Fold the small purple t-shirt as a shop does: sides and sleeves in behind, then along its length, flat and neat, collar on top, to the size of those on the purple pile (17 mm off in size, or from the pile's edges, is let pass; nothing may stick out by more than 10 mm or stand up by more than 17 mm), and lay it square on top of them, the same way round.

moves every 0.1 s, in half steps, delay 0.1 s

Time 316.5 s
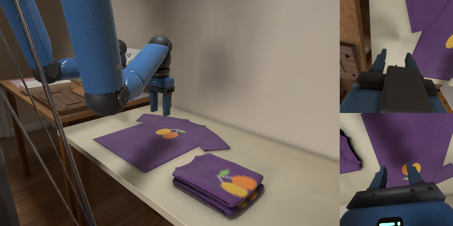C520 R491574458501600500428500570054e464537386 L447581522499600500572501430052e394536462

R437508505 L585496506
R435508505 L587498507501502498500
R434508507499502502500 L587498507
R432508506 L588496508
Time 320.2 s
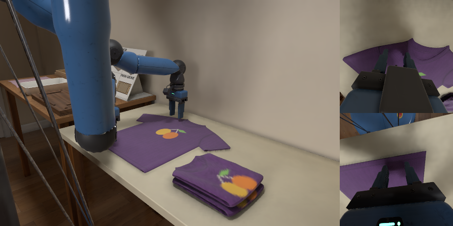C520 R444603461500600500430500571045e457560384 L510603528500600500571500429045e444523487

R491516501502498501500 L497516503
R493514502 L497514503499498497500
R496512501 L499510504
R497508501 L499508502500500500500
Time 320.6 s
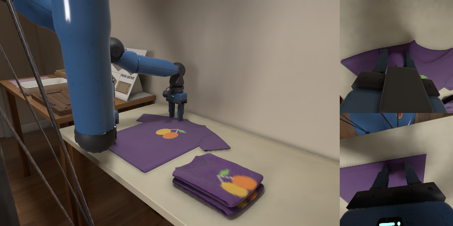C520 R442606462500600500429500570045e457560384 L510606528500600500571500429045e445521488

R500506500 L500506500
R500508500 L500508500
R500510500 L500508500
R500512500 L498512499
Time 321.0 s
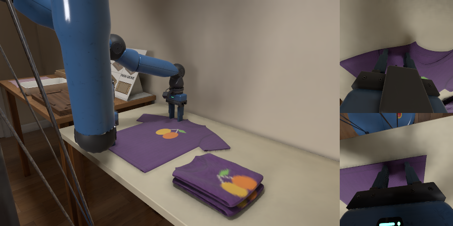C520 R442607462500600501429499570045e457560384 L510607529500600500571500429045e447518489

hold
hold
R500508500 L500508500
R500506500 L500506500
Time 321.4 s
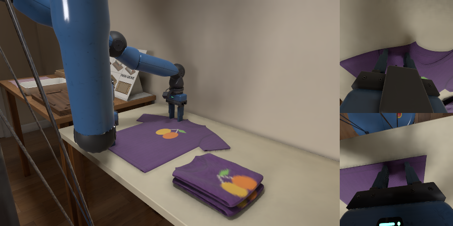C520 R442607462500600501429500570045e457560384 L510607529500600500571500429045e448516490

L498504499
hold
hold
hold
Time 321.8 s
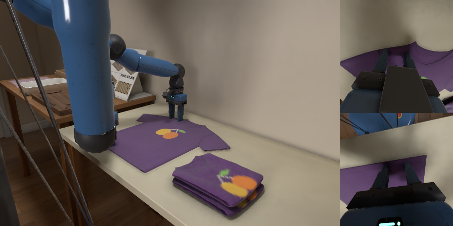C520 R442607462500600501429500570045e457561384 L510607529500600500571500429045e447519489

R500506500500500500497 L498506499500500500497
hold
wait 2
R501506498499500502497 L498504499500500500497
hold
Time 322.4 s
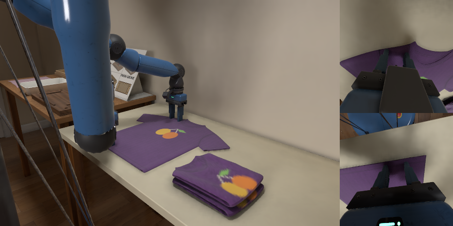C520 R442607462500600501429499570042e457560384 L510607529501600500571500429042e447519489

R503506499498500499497 L498506499499500502497
hold
R500506500500500500497 L498506499500500500497
hold
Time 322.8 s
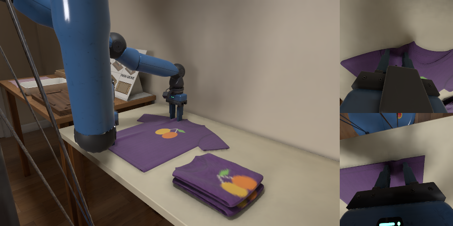C520 R442607462500600500429500570037e457560384 L510607529500600500571500429037e447517490

R500506500500500500497 L498504499500500500497
hold
R501506498500500500497 L498506499500500500497
hold
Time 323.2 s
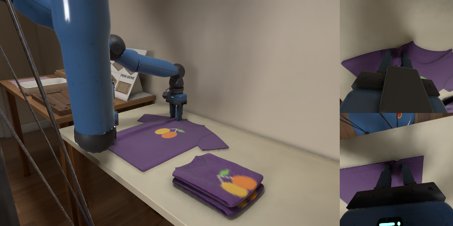C520 R442607462500600501429499570031e457560384 L510607529501600500571500429031e446519489

R501506498498500499497 L498504499499500502497
hold
R502506501500500500497 L498506499500500500497
hold
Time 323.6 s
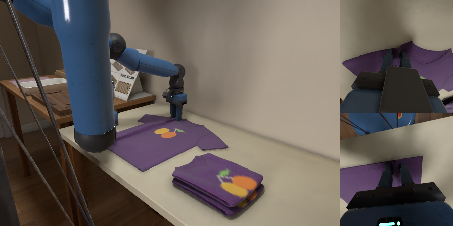C520 R442607462500600500429500570026e457560384 L510607529500600500571500429026e447518489

R501506498500500500497 L498504499500500500497
hold
R501506498497500501497 L498506499498500499497
hold
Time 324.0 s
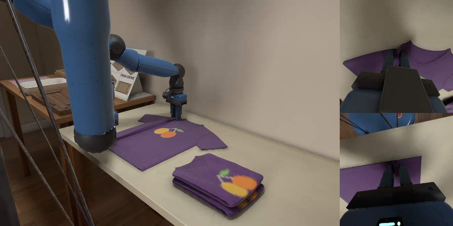C520 R442607462500600501429499570020e457560384 L510607529500600500571500429020e447519489

R500506500500500500497 L498504499499500502497
hold
R503506499500500500497 L500506500500500500497
hold
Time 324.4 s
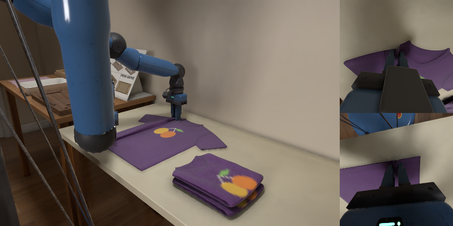C520 R442607462500600501429499570015e457560384 L510607529500600500571500429015e447517490

R501506498498500499497 L497504501500500500497
hold
R501506498500500500497 L498506499500498500497
hold
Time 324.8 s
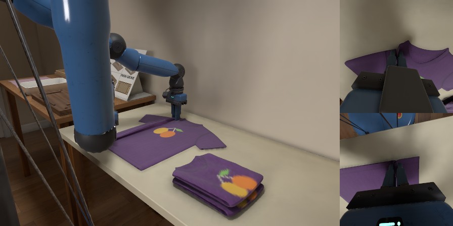C520 R442607462500600500429500570010e457560384 L510607529500600500570499429009e447518489

hold
hold
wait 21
R501504498498500499497 L498504499500500500497
R501502498 L500502500
